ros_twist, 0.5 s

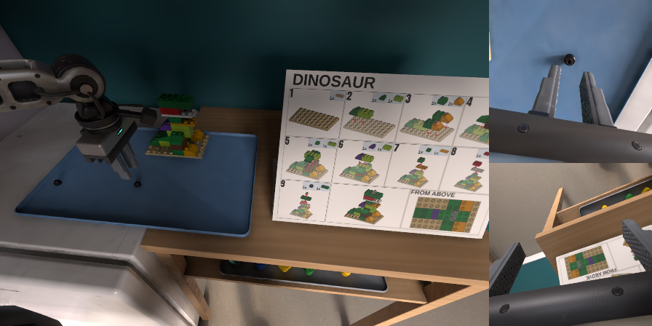R 267 -302 233, 0 0 -100, 0 100 0, 110. L 378 359 66, 0 0 -100, -99 -15 0, 23. Base. Head 15 46. Camera 118 21 433, 67 18 -72, 26 -97 0

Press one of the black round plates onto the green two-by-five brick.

right_twist: {linear: {x: 0.000, y: 0.000, z: 0.000}, angular: {x: 0.00, y: 0.00, z: 0.00}}
right_gripper: {position: 0.110}
left_twist: {linear: {x: 0.002, y: 0.002, z: -0.068}, angular: {x: 0.00, y: 0.02, z: 0.00}}
left_gripper: {position: 0.023}
cmd_vel: {linear: {x: 0.000, y: 0.000}, angular: {z: 0.000}}
head: {pan: 0.00, tilt: 0.00}
